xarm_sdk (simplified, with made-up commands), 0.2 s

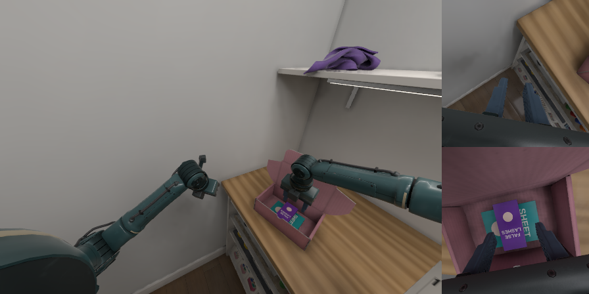R 574 -120 106, 18 -10 -98, -50 -87 0, 61. L 498 213 131, 50 -1 -87, -3 -100 0, 25. Base. Head 19 31. Camera 115 30 593, 81 28 -51, 32 -95 0
right.set_servo_cartesian([574.1, -120.2, 106.0, -179.9, -12.2, -29.9])
right.set_gripper_position(470)
left.set_servo_cartesian([498.2, 212.7, 131.0, 179.9, -29.8, -1.6])
left.set_gripper_position(194)
base.move(0.0, 0.0, 0.0)
head.move(18.9, 30.7)

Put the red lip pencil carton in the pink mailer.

right.set_servo_cartesian([549.4, -165.5, 134.4, -180.0, -11.7, -30.1])
left.set_servo_cartesian([498.1, 212.5, 130.8, 180.0, -29.8, -1.6])
base.move(0.1, 0.0, 0.0)
